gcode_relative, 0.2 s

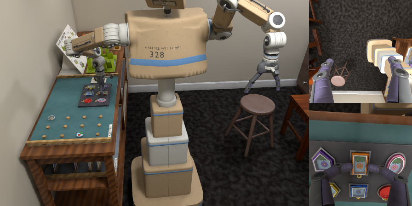R -259 -403 31, 0 0 -100, 100 -5 0, 30, tips 0 -25 131, 0 22 131. L 358 387 385, 0 0 -100, 0 -100 0, 126, tips 0 75 146, 0 -74 147. Base. Camera 1364 -205 1070, -81 8 -58, 11 99 -1

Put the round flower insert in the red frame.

T1 G91 G1 X0.2 Y0.3 Z3.0 A0.0 B0.0 C0.0 S31.1
